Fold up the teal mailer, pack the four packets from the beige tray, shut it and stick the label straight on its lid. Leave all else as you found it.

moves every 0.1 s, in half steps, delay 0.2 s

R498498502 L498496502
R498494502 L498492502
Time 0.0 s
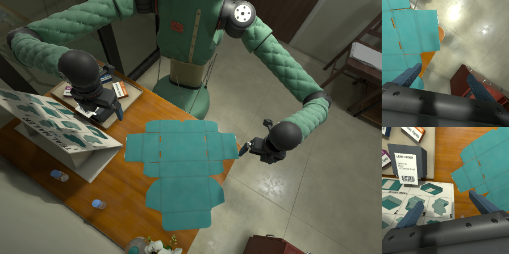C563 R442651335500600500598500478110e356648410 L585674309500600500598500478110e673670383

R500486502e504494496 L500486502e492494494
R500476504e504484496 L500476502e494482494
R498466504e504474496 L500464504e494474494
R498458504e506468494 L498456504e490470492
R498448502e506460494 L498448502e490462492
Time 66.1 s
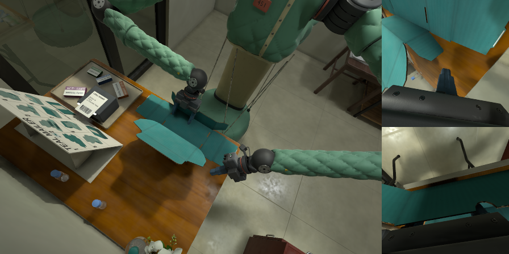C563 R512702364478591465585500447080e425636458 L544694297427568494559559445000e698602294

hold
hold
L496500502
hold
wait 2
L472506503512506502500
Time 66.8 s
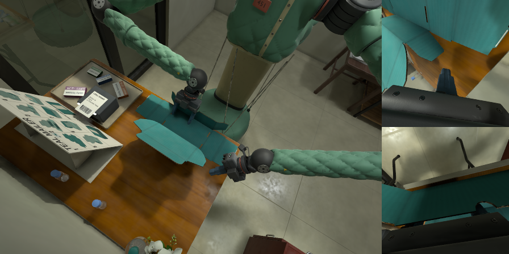C563 R512702364478591465585500447080e425636458 L544694297427568494559559445000e698603294

L445514504523510500500
L439512512520510498500
L455508528513506497500
L491504547504500498500e480512496
L529500559495498503500e540552514
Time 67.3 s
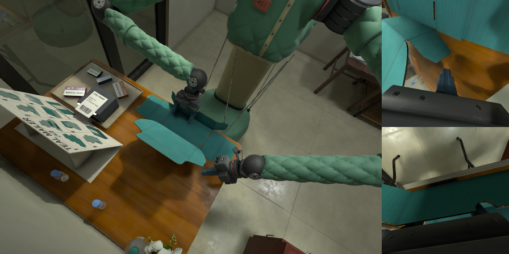C563 R512702364478591465585500447080e425636458 L535697298427568506556565449000e683594289

L552498566487496503500e572568525
L551502577484494497500e565574527
L536500580484492487500e529560518
L509502582489494473500e465530495
L480506582490496461500e396500473
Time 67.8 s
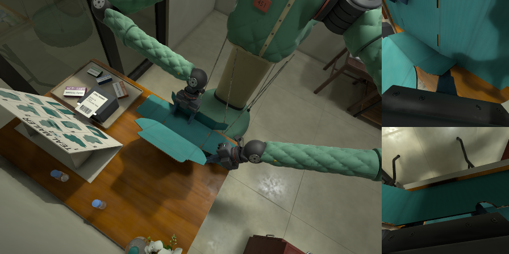C563 R512702364478591465585500447080e425636459 L541697313427569501558562447000e693606293

L451508571492498455500e345484463
L432508553489496456500e319478467
L422508530483494458500e320504484
L427506513482494465500e348516498
L459502506491496480500e412514504
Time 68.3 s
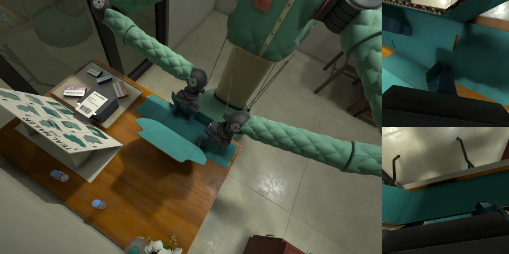C563 R512702364478591465585500447080e425636458 L534699331453588490576535445000e667607288

L497498516500500497500e480508502
L531496551509504515500e537524505
L541480567511504519500e556524504
L532442544504502508500e532490498
L519412508497498495500e506448489
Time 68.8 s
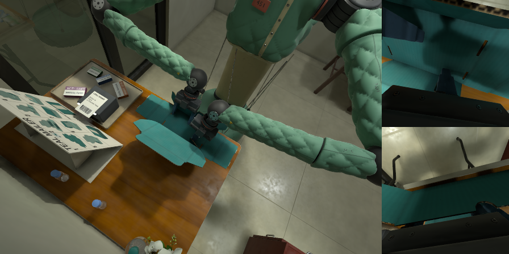C563 R512702364478591465585500447080e425637458 L527700338464592485581523445000e652611288

L516402474491496485500e493418487
L516418441485496480500e490416490
L513462408482496481500e501438493
L509498399484496485500e505466497
L505526440e500498500
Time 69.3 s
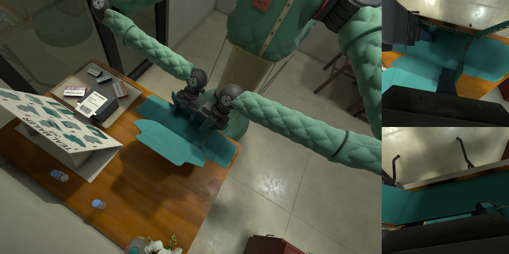C563 R512702364478591465585500447080e425636458 L533681338468593481582517445000e655598286

L503532484
L502518501
hold
L502500501
hold
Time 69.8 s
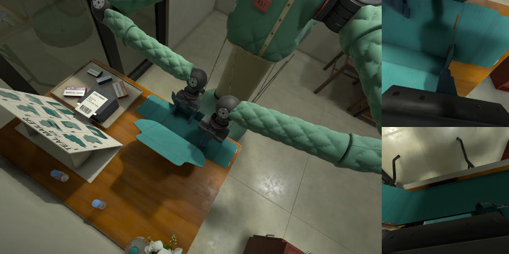C563 R512702364478591465585500447080e425636458 L535685324475593474584507446000e656596286

hold
L509504515
L517510527
L522514533
L525508536
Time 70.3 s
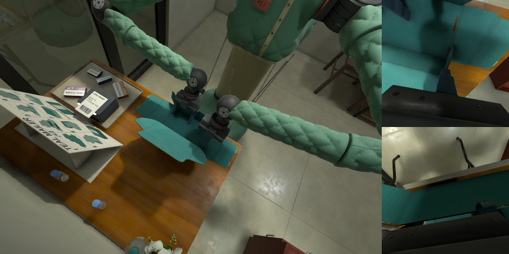C563 R512702364478591465585500447080e425636458 L536686326475593474584507446000e656596286

L533486545505500497500e506494499
L541460548509500495500e514478498
L552458557511500493500e521480499
L560478569513500493500e526496500
L562492573513502493500e522506502
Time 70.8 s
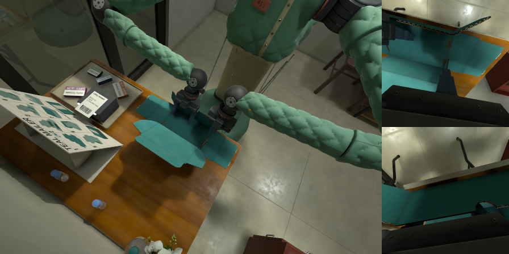C563 R512702364478591465585500447080e425636458 L544682337477595477584508446000e658596286

L561502575513502493500e516512503
L554514570512500494500e509522505
L550530569512500494500e509536505
L534556550514500496500e507548508
L517574527513502497500e508552509
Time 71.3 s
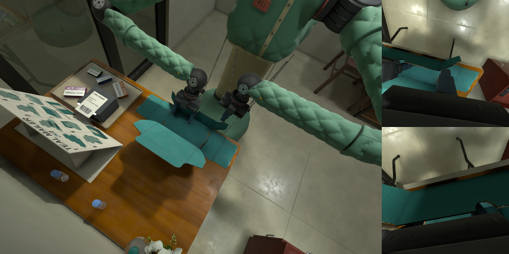C563 R512702364478591465585500447080e425636458 L559683356482598489584509446000e663598286

L508572486513502497500e529536508
L502556450514502498500e546510506
L489528424513500500500e540488504
L474510417511500499500e524480499
L447498435511500499500e483486496
